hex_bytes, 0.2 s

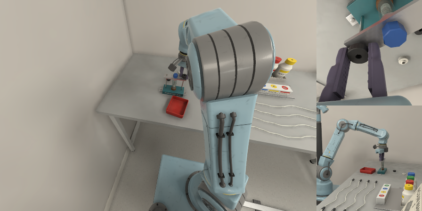R 122 364 477, 0 100 0, -84 0 53, 24. Camera 489, 0 79 61, 100 0 0

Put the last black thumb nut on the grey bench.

8437F47FF7FD8042A7C7D
